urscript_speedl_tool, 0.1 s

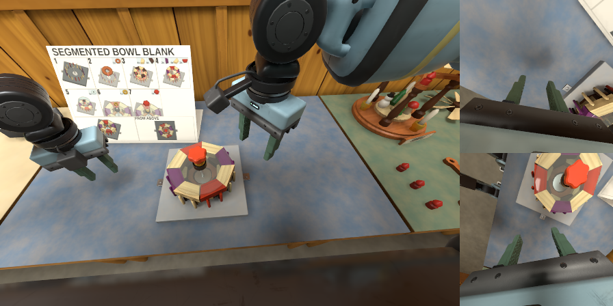R 54 260 222, -1 100 0, -66 -1 75, 60. L -329 365 219, 0 100 0, 90 0 44, 43. Base. Head -4 53. Camera 456, 0 80 61, 100 0 0

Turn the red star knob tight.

speedl(in_tool([-0.021, -0.014, -0.001, 0.00, 0.00, 0.00]), a=5) # right
rq_move(116) # right
speedl(in_tool([0.000, 0.000, 0.000, 0.00, 0.00, 0.00]), a=5) # left
rq_move(155) # left
set_base([0.000, 0.000, 0.00])
set_head([0.00, 0.00])
